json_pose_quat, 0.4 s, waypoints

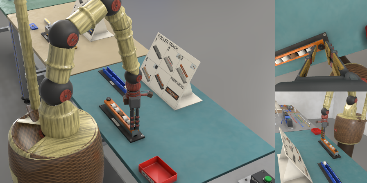R 423 143 81, 0 0 -100, -22 -98 0, 33. Camera -253 -1412 1372, 34 77 -55, 91 -41 0
{"arm": {"position": [0.423, 0.143, 0.081], "rotation": [0.001, 0.994, -0.111, 0.001], "gripper": 0.033}}

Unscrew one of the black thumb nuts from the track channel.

{"arm": {"rotation": [0.002, 0.851, -0.525, 0.000]}}
